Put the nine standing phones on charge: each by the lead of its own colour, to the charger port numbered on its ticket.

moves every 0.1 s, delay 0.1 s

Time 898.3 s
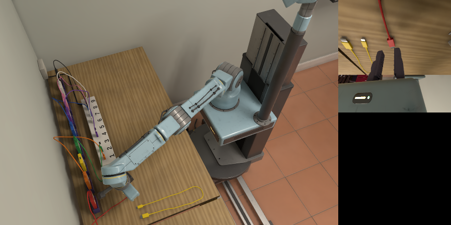C554 R461818378514598513431500573024e511767431

R500500500
hold
R501502501
R501506501500501500500
R501511501500502500500
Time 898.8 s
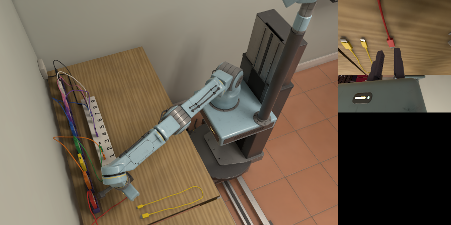C554 R461818378514598513431500573024e511766430

R501516503500502500500
R502516503
R502513502
R501509501500501500500
R501506501500501500476
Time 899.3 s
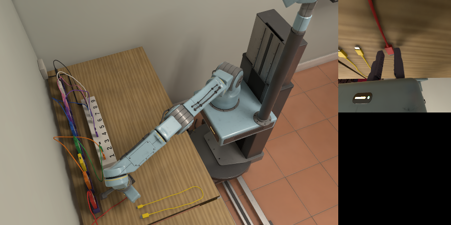C554 R462825379514598513433500575024e513764429

R501503499
R502500497
hold
hold
hold
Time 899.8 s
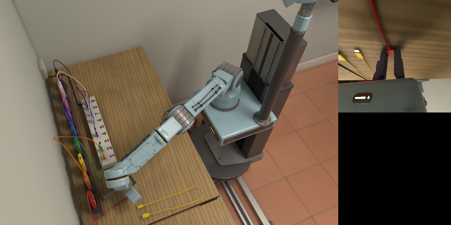C554 R463827379514598513434500575015e514764429

hold
hold
R502495501500499501500
R504489502499499502500
R507483504496499504500
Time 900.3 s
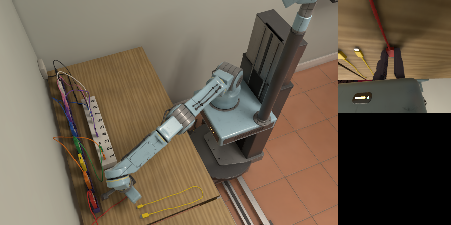C554 R464825379513598512433500575015e514763429

R508480506494498506500
R510478507493497507500
R509480508491496509500
R509482509489495511500
R510481509488495512500
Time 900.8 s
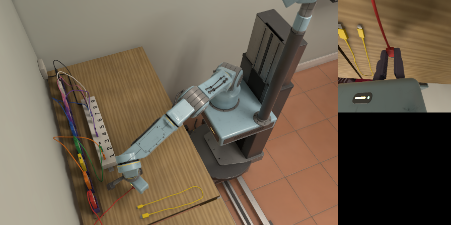C554 R469814383497600496429501570015e529732433

R509481511487495513500e530457517
R507482514485495514500e527459522
R507482516483495515500
R503485516485497513500
R500491513489499510500
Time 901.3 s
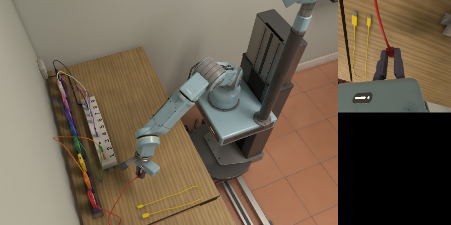C554 R473805390476592470423501564015e539714444

R497494511492500507500
R497495511493500506500
R497495511493500506500
R497495512493501506500
R497494512493501506500
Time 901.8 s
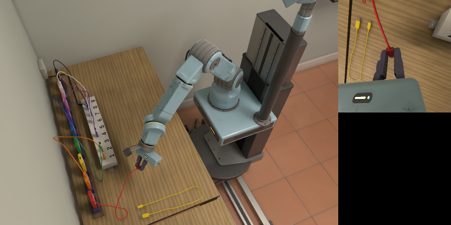C554 R471801397463582456424500564015e534704461

R495495513493501506500
R493496514494501505500
R493497514494502505500
R494497513494502505500
R493497513494502505500
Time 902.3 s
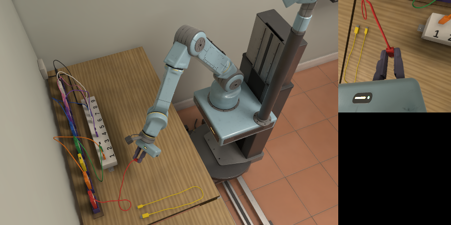C554 R469799404454573449425500567015e523702477

R493497514494502506500
R490497519493504507500
R482497530490506510500
R476497539488508512500e470516545
R471497544487510514500e465525552
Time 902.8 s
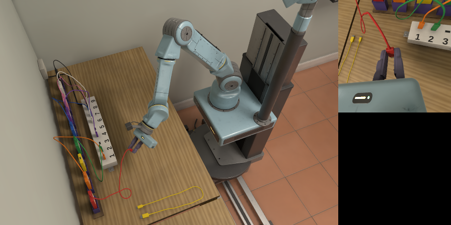C554 R460797419438554443432500574015e509707499

R468499544487511515500e461537555
R463502543488512516500e459549556
R458505538490513515500e460558550
R453513522493514511500e466555525
R451520506496513507500
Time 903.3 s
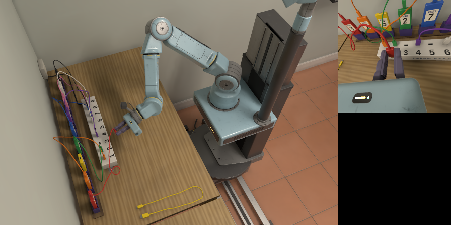C554 R442798438417525450449500586015e492726522

R459523495499510504500
R470522492500507501500
R482519492500504500500
R490514494
R496507498
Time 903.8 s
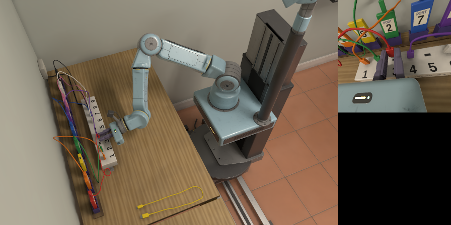C554 R425808436409519462462500592015e481745518

hold
R500501500
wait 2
R500503499501501500500
R501506498
R501506499
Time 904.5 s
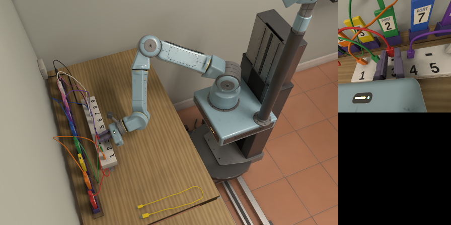C554 R424810436409520463462500592015e480747517

R500505500
R500505500
R500505500
R500506500
R500508500e496512505
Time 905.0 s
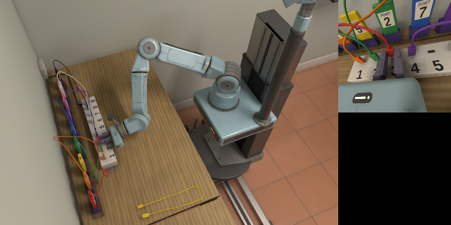C554 R425812435409519463462500593015e479750516

R500511500e495517507
R499514500e495517506
R499516500
R499518500
R500515500
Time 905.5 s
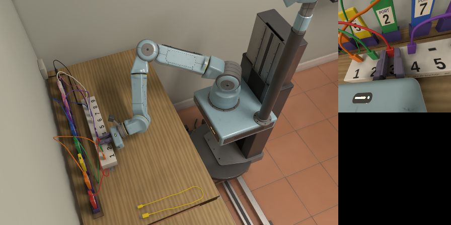C554 R425814435409517463462500593015e477756519

hold
hold
R499517500
R499518500
hold
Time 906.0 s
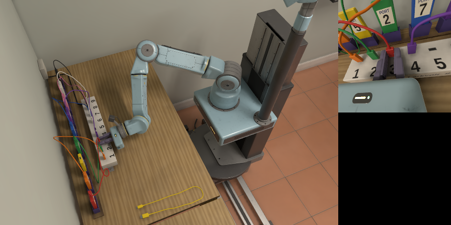C554 R425814435409516463462500593015e477757519

hold
R500511500
R500505500
R500502500
R500499500
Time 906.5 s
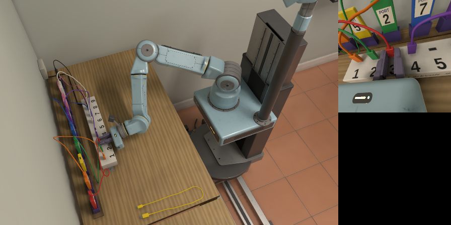C554 R425815435409517463462500593015e477756519

hold
hold
R500499500500500500510
R500500501
R500501501
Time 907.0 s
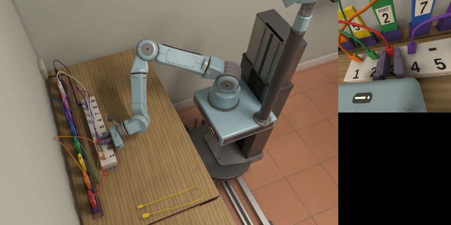C554 R424814435409520463462500593018e478754519

R500501502
R503500504
R507499504
R511498505
R514497505
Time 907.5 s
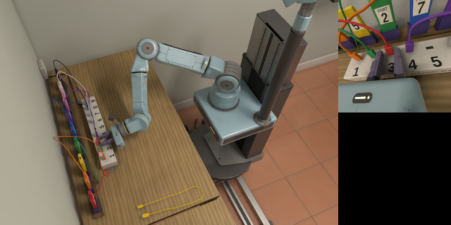C554 R426814437409520463462500593025e478754520

R514497505
R511498504
R506499503
hold
hold
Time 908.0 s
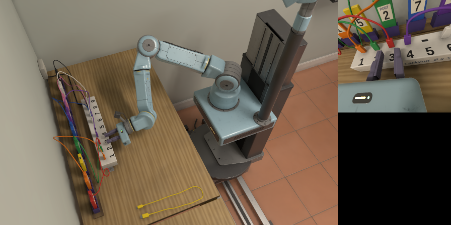C554 R432813439409520463462500593025e479752523

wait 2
R501496499501498501495
R502490497504496502500
R503481494508492503500
R505473490512488505500
R508467486518485507500
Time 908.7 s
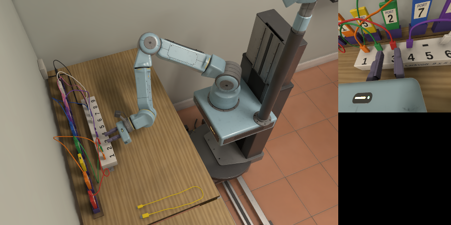C554 R433808438411520458456493590025e481746522

R511466480523482509500
R514470476526481511500
R515475474528482513500
R516480472528483514500
R518484470528482514500
